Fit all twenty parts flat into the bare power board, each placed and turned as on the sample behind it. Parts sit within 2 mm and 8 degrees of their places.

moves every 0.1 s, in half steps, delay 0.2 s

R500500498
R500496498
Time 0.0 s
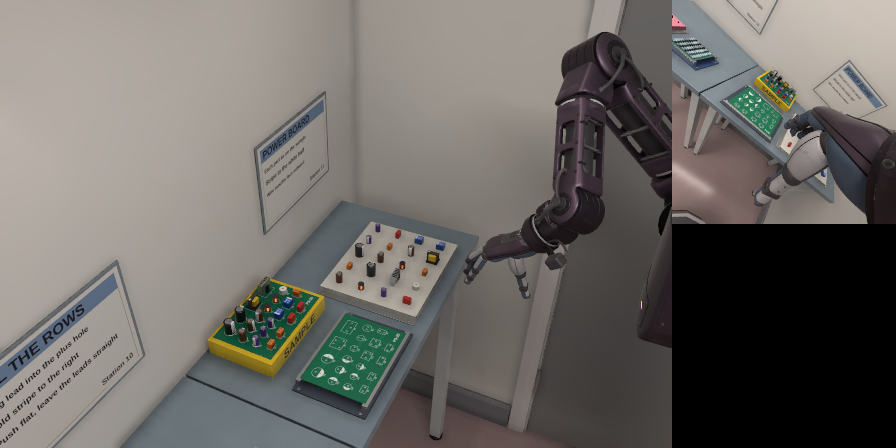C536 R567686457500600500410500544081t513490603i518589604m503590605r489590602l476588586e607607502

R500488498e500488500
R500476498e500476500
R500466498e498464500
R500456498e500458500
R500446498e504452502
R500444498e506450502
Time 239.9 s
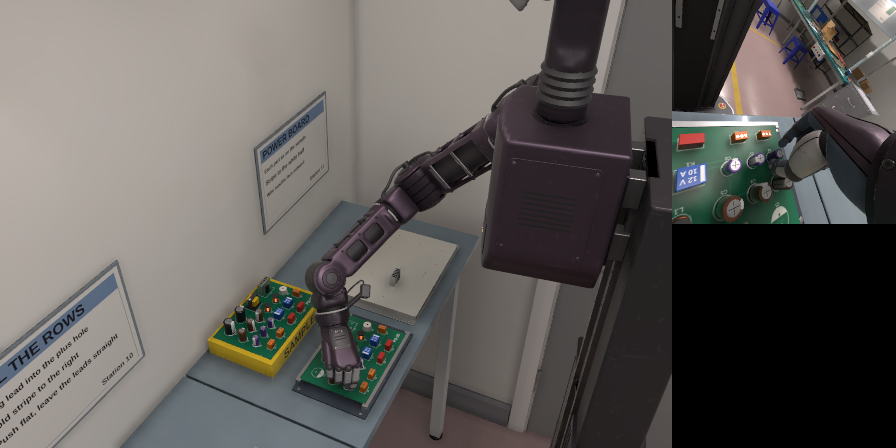C536 R502739452498600500530501405011t513523604i513556606m506537558r491535552l482533547e540668511

R500488498
Rl501500501
Rm500501501r500500501l501500501
Rl501500501
R500498500t500494501i500506500r500499501l500500501
R501484512500508500500t500494500l500500501
R502472530500520500500
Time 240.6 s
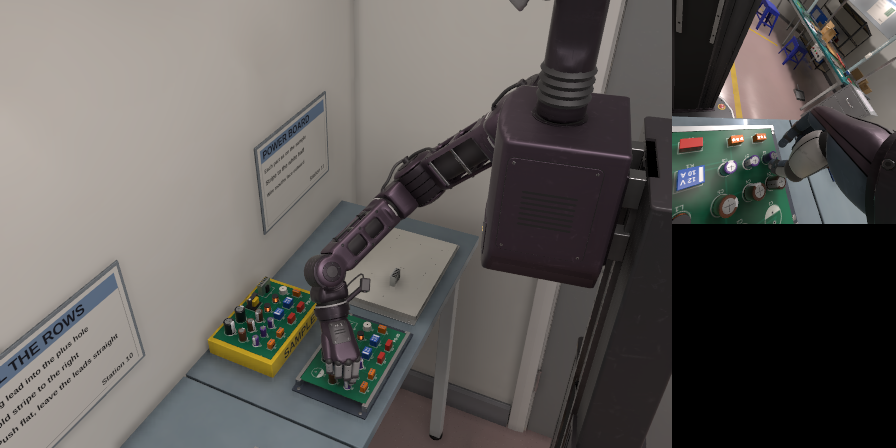C536 R502735453498600500530501405010t513523604i513556606m506536562r491535555l482533549e540667513

R506474559500530500500e538478559
R508482583498536500500e551474568
R509492603498540500500t500499500
R510498615500542498500
R512500619500540498500
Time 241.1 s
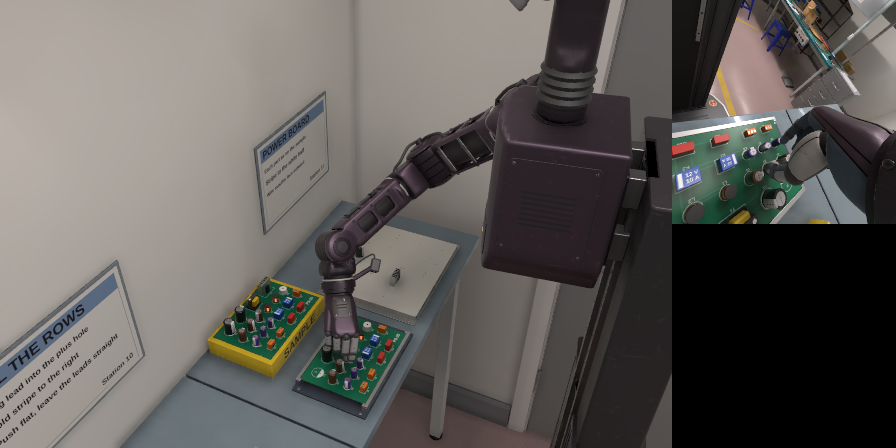C536 R503730469498600500505500400019t512518604i513562606m506537562r491534555l482533550e550662527

R512500621500540498500
R512500623500540500500
R512500621500540500500
R512500623502540500500
R510500623502540500500
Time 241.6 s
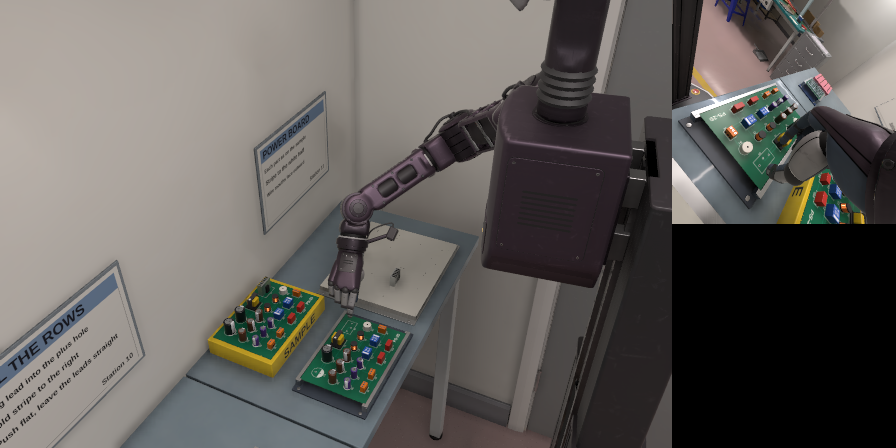C536 R505730497499600500473500404020t512517604i513562606m506537562r491534555l482533550e563657536

R510500621500540498500e533476518
R510500621500540498500e525480514
R510498623500540500500e521486509
R512500621500540500500e516492505
R510504611500542500500
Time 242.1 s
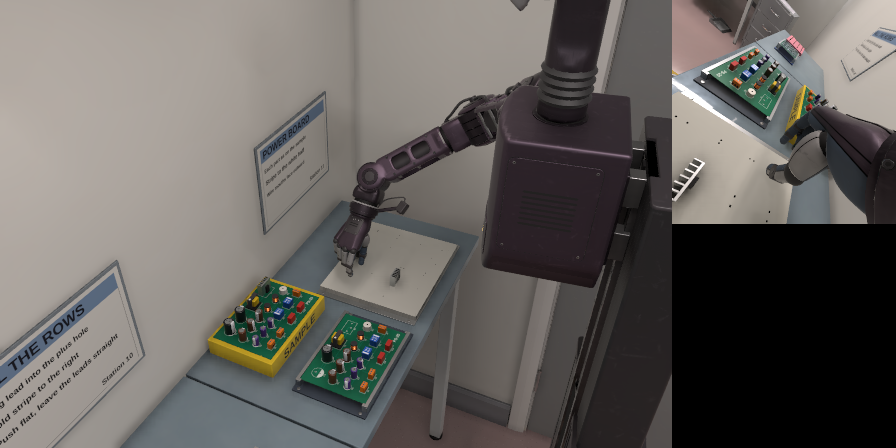C536 R508731528500600500442500419020t512517604i513562606m506537562r491534555l482533550e573651542

R509510597502540500500
R507520573502534500500
R503528546500526500500
R501530520500516498500
R502524504
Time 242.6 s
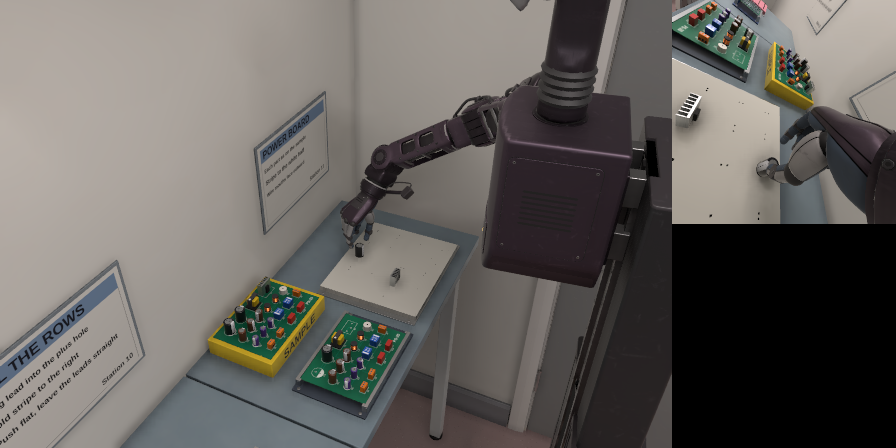C536 R510733553500600500419500442020t512517604i513562606m506537562r491534555l482533550e575652542

R500516498
R500510496
R500504498
hold
hold
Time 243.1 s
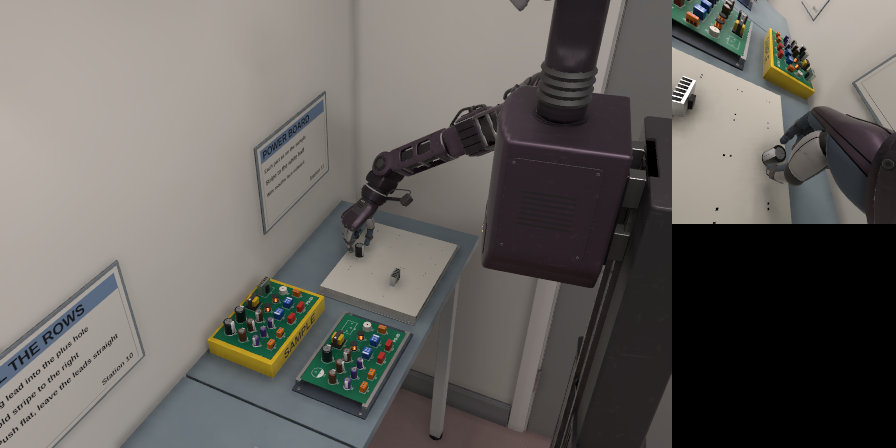C536 R510738555501600500416500446020t512517604i513562606m506537562r491534555l482533550e571656539

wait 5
Rt501505500i500494500
hold
Rt500504500i500494499
Rt500504500i500494499
Ri500495500
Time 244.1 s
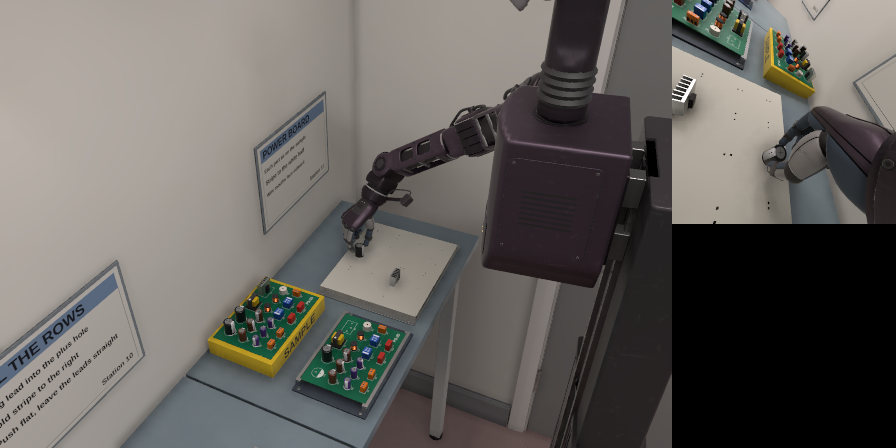C536 R510739555501600500416500446013t513521604i513556605m506537562r491534555l482533550e571656539

R500498496t500504500
Rt500503499i500498499
R500498498t500508498i501494497m500500498r500500498l501500499
Rt501511497i502490496m500500497l501500498
Rr500500497
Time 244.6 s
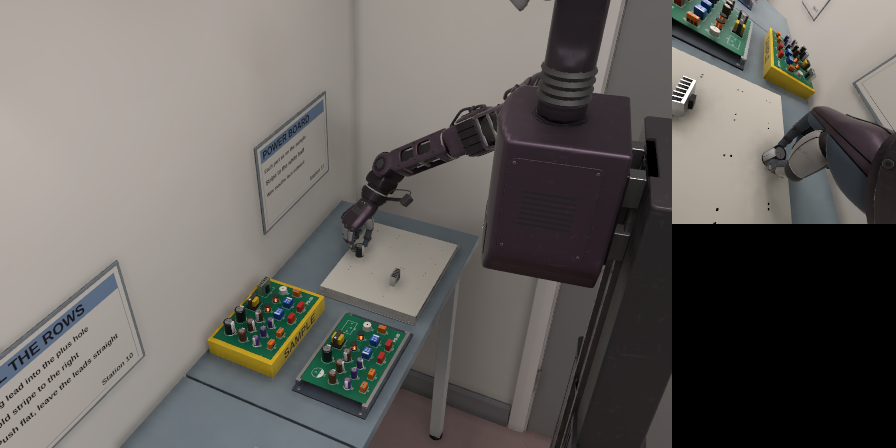C536 R510738554501600500416500446010t513523604i513554605m506537562r491534555l482533550e571656539

Rt501511497i501490497m500500497l501500498
Rm500500497r500500498l501500498
Rr500500498
Rm500500497r500500498l500500498
hold
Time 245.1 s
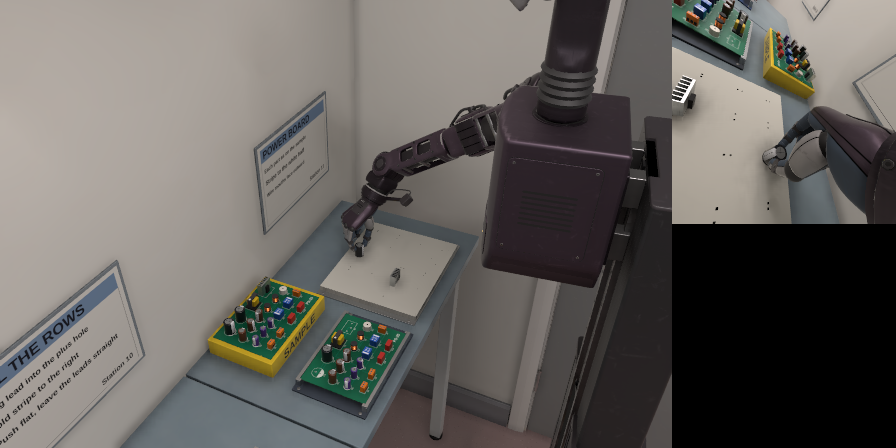C536 R510738555501600500416500446009t513524604i513553605m506537557r491534552l483533546e571656539

Rm500500498r500500498l500500498
R500492498m500500498r500501498
R500486496
R502478498
R500470496m500501499r500501498l500501499
R495452484
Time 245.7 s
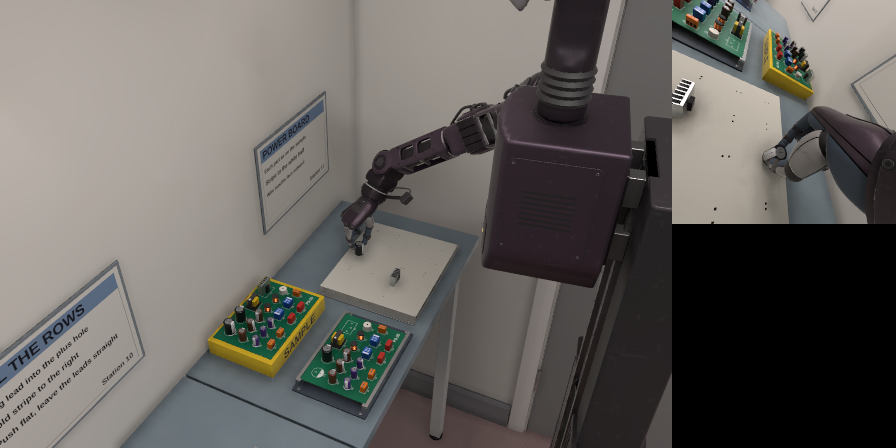C536 R510737554501600500416500446009t513524604i513553605m506537554r492534549l482533544e572655539

R490440465
R486448435
R480466408e515468515
R474482386e497480510
R469492376
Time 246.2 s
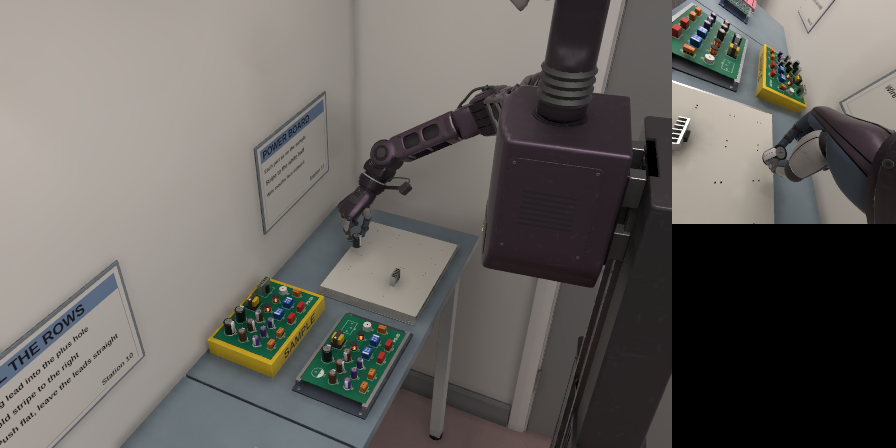C536 R508726546501600500416501446009t513524604i513553605m506538553r492535547l482534543e579647544

R467498369
R467500367
R469498368
R469498368
R467498367
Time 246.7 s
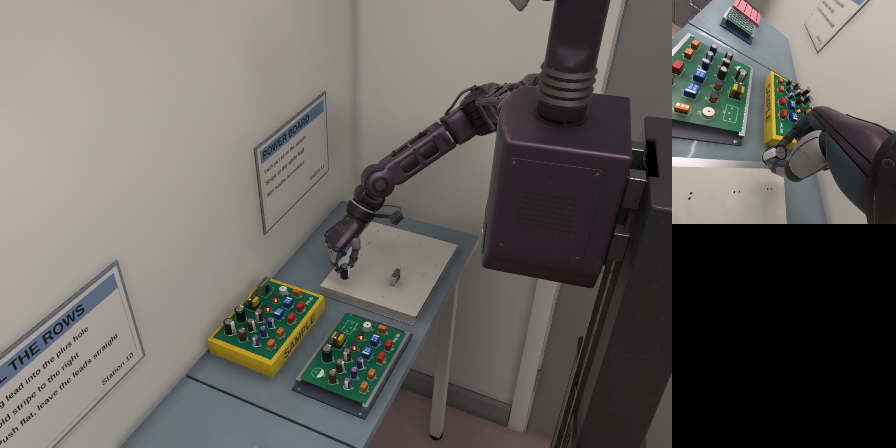C536 R500725515501600500416501445009t513524604i513553605m506538553r492535547l482534543e574646544

R467500367
R467500369
R469500374
R470502382
R475508396
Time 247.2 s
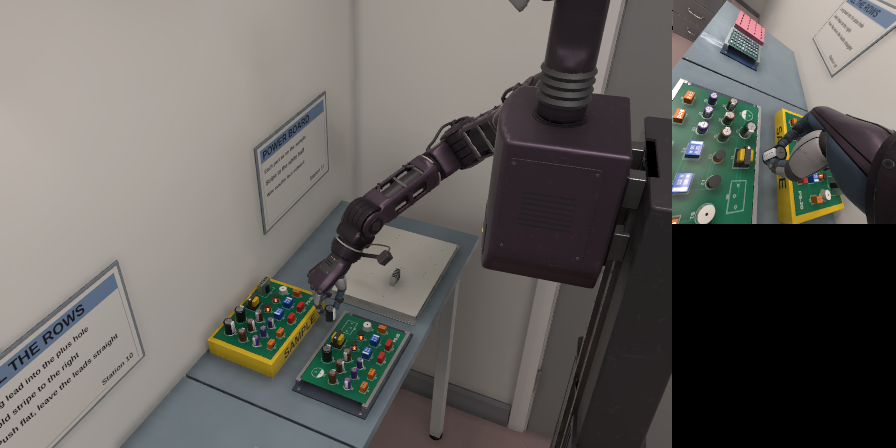C536 R492724479501600500416501446009t513524604i513553605m506538553r492535547l482534543e561663531

R481516421
R490524447
R496532474
R499536490
R500530498
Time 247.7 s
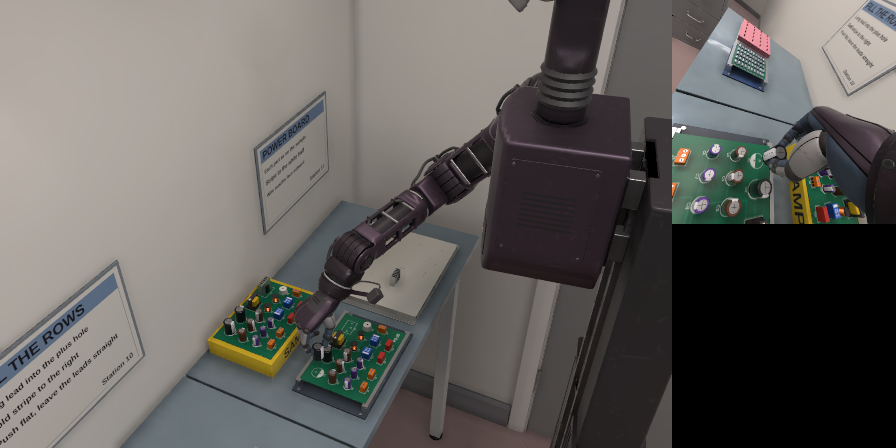C536 R487729462501600500416501446009t513524604i513553605m506538553r492535547l482534543e555672519

R500520500
R500512498
R500508498
hold
hold
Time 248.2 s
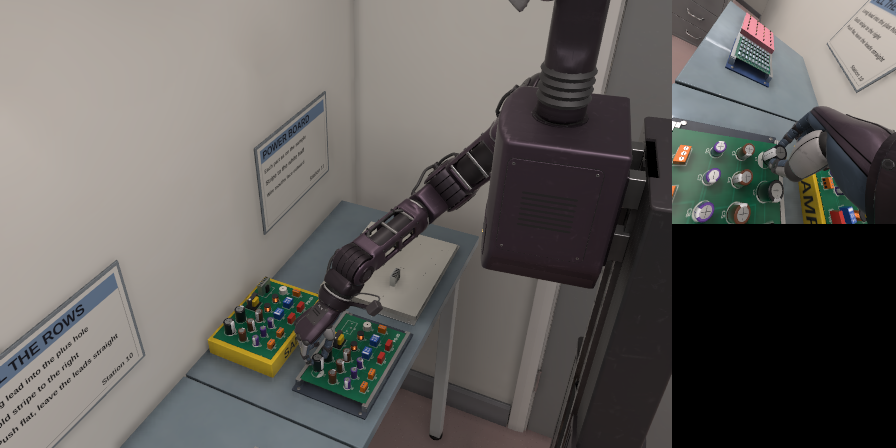C536 R487734462501600500416500446009t513524604i513553605m506538553r492535547l482534543e555673517

hold
R500500498
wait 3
R498504498502502498500
R498510498
R500508498502502498500
R504504498
R502500500
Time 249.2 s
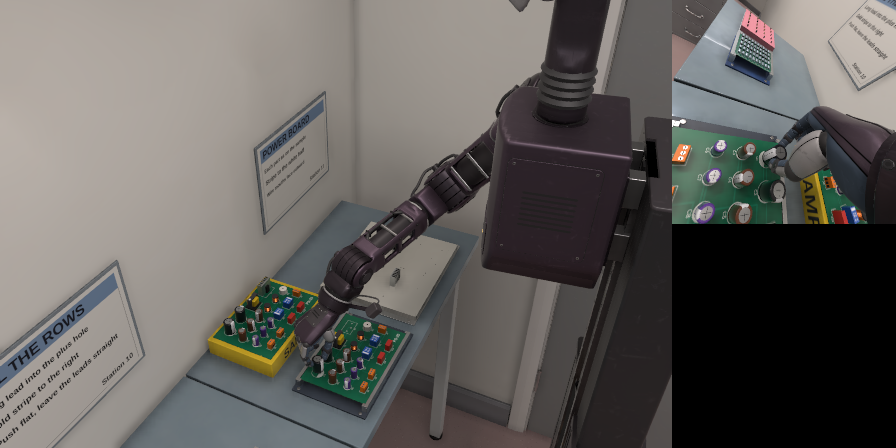C536 R487736462502600501415502447009t513524604i513553605m506538553r492535547l482534543e555674516

R498502502
R494502498
hold
R500500494
R502500496
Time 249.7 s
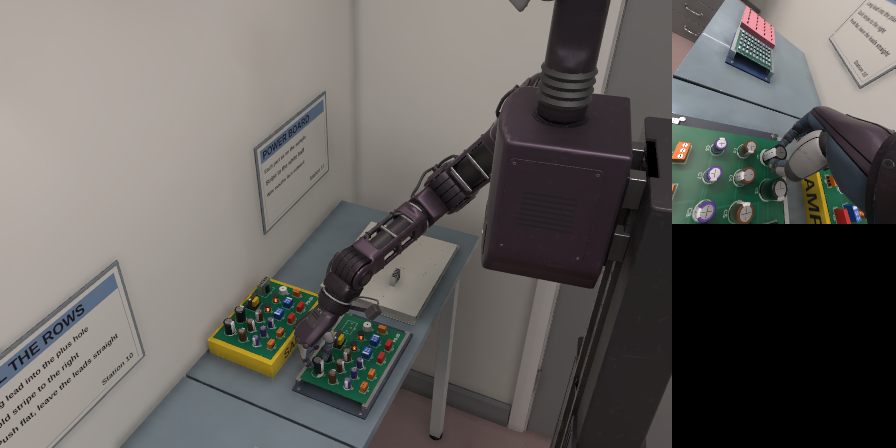C536 R487736462502600501415502447009t513524604i513553605m506538553r492535547l482534543e555674516

R504500498
R504500502
R502500502
R498502498
hold
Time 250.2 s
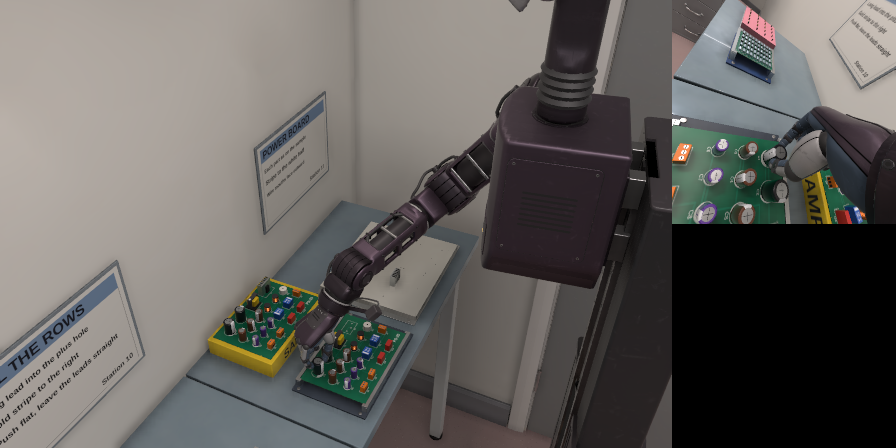C536 R487736462502600501415502447009t513524604i513553605m506538553r492535547l482534543e555674516

hold
hold
R498502498498500496500
R498506498498498494500
hold
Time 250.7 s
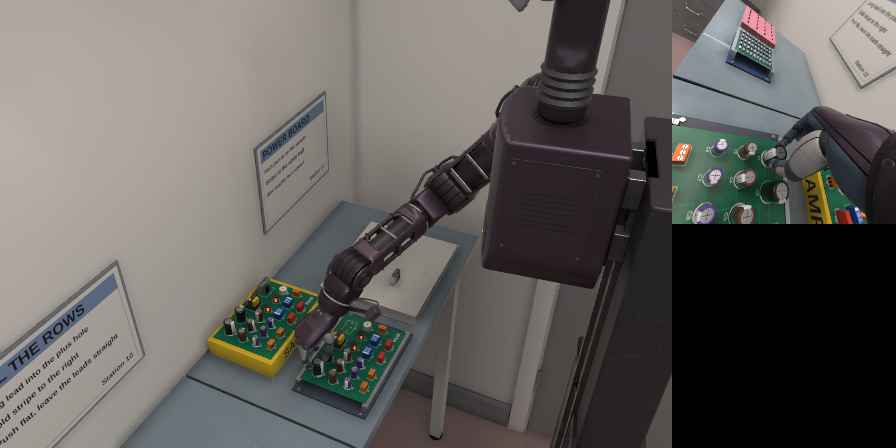C536 R487737462502600501415502447009t513524604i513553605m506538553r492535547l482534543e555674515

R498502498500498498500
hold
R500500498
hold
hold
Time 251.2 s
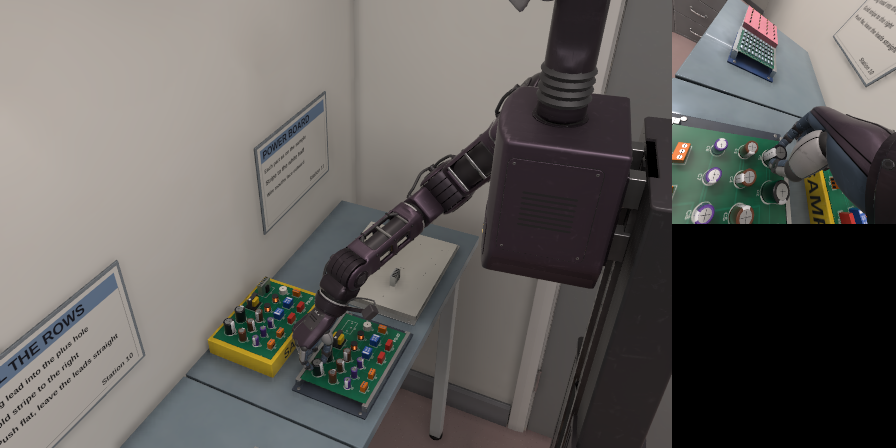C536 R487737462505600500416504446009t513524604i513553605m506538553r492535547l482534543e553673515

hold
R500502498
hold
R500502498
hold
hold
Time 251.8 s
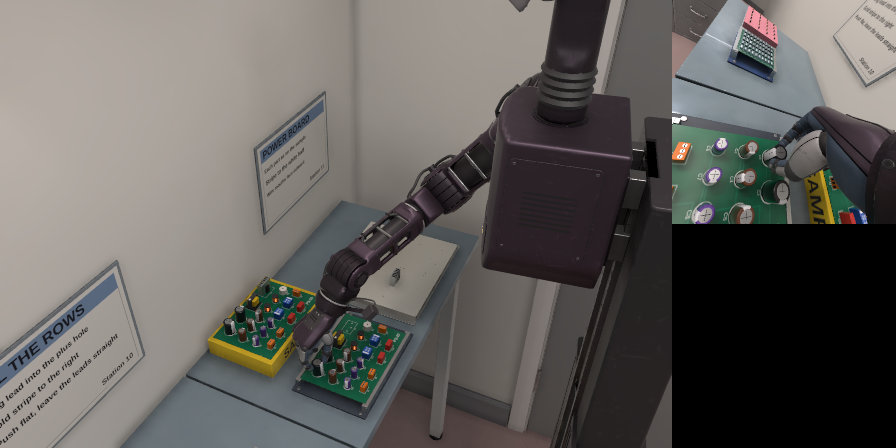C536 R487738462505600500416504446009t513524604i513553605m506538553r492535547l482534543e553673515

R500502498t501505499i501495499r500501500
Rt500501500i500499500r500500499
Rt500498500i500502500r500499500
Rt500497500i500504500r500499500
hold
Rt500498500
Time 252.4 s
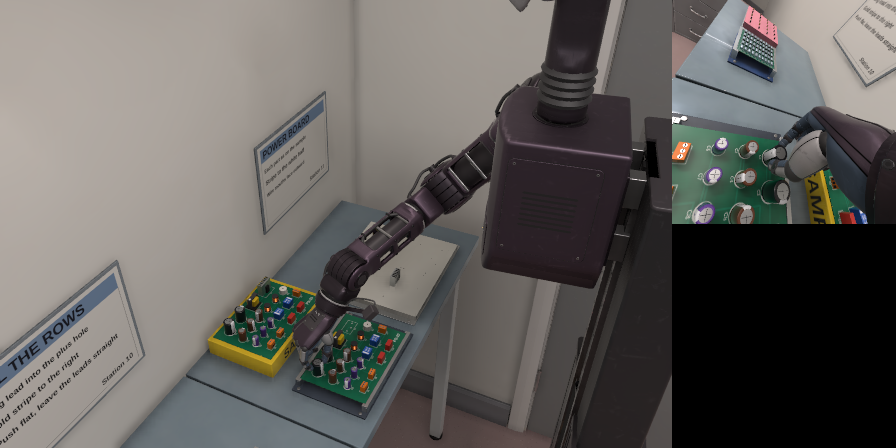C536 R487738462505600500416504446011t513522604i513554605m506538553r492535547l482534543e553673515

Ri500502500m500499503r500500502l500500501
Rm500499506r500499503l500499504
R500498498t500499500i500502500m500498506r500499506
R502494498m499500505
R502486500m499500504
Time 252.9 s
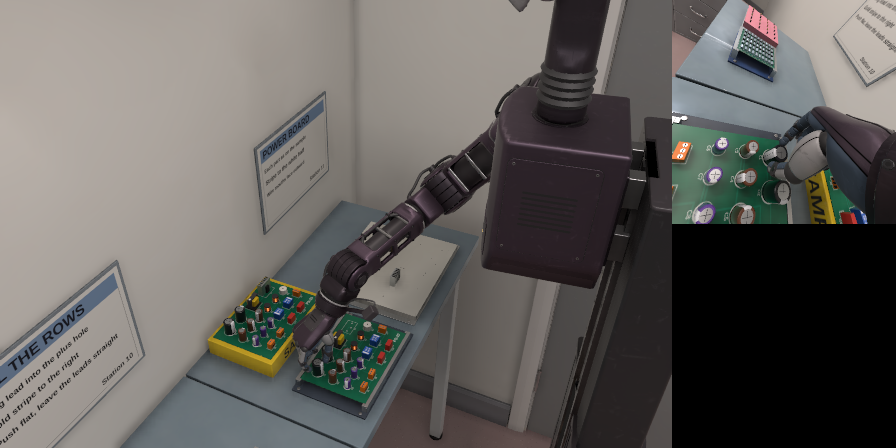C536 R487738462505600500416504446015t512520604i513558605m506537556r492534549l482534544e553673515

R502480500r500500502l500500501
R506476506500506500500l500500501
R513474517500514500500l500500501
R525478538500526500500r500500501l501500502
R542484561500534502500
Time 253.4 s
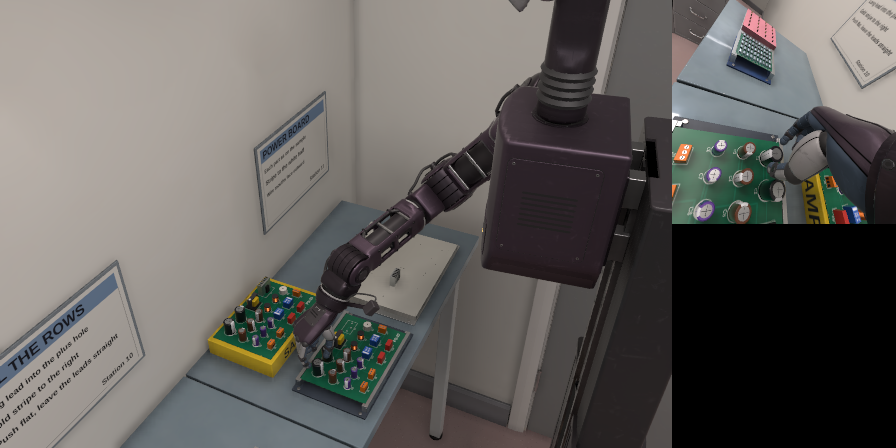C536 R487734462505600500415504447016t512519604i513560605m505536562r492533554l482533548e554673517

R554490582500540502500
R563496597502542502500l500500501e591478546
R567500603502542502500
R569500607502540502500
R569500607502540502500
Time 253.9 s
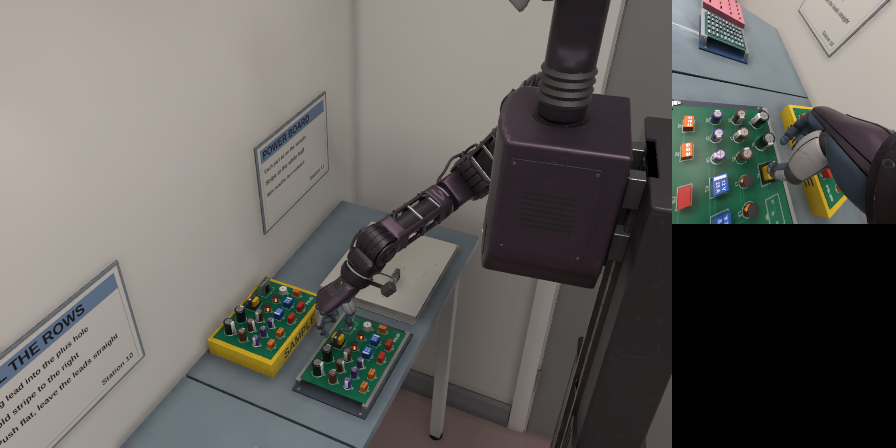C536 R498731479503600499404503473016t512519604i513560605m505536562r492533555l482533550e571671526

R571500607502542500500
R569500605502542500500
R569500607502542502500
R565504603502542502500
R560508594502542500500
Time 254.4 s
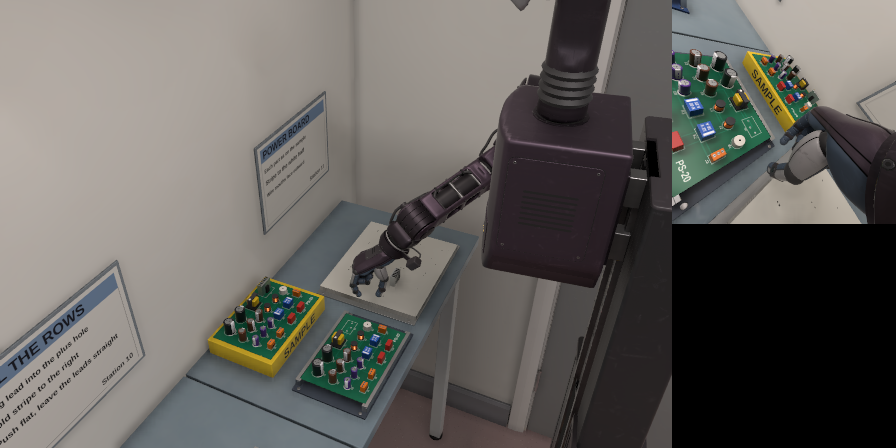C536 R515731506502600499400502509016t512519604i513560605m505536562r492533555l482533550e593661534

R547518573502538500500
R534528553502532500500e521500493
R520532529502522500500e509512489
R507530513
R500522500
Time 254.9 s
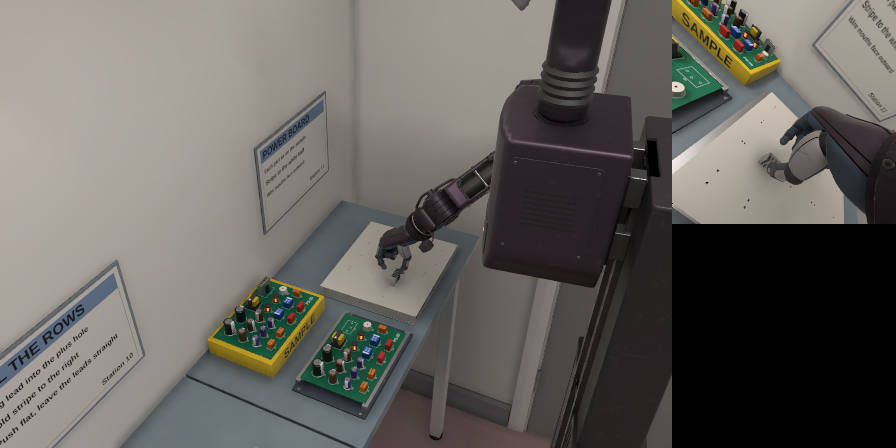C536 R529734528500600499409500541016t512519604i513560605m505536562r492533555l482533550e604654536

R498516498
hold
hold
hold
hold
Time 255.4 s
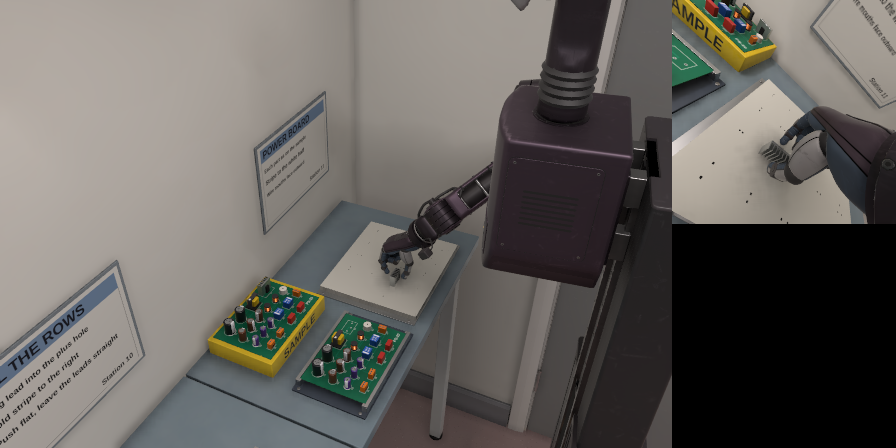C536 R530739530500600500411500546016t512519604i513560605m505536562r492533555l482533550e604657534

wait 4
Rt500504500i500497500
hold
Rt500504500
Rt500504500i500497500
Ri500497500
Rt500503500
Rt500503500i500497500
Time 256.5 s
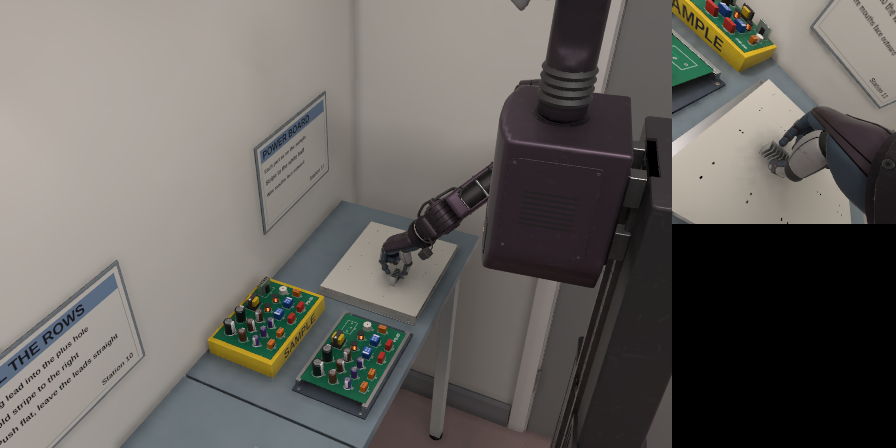C536 R530739530500600500411500545010t513524604i513557605m505536562r492533555l482533550e604657534

Rt500503500i500497500
Rt500503500i500497500
Rt500503500i500497500
Rt500504500i500497500
Rt500504500i500496500
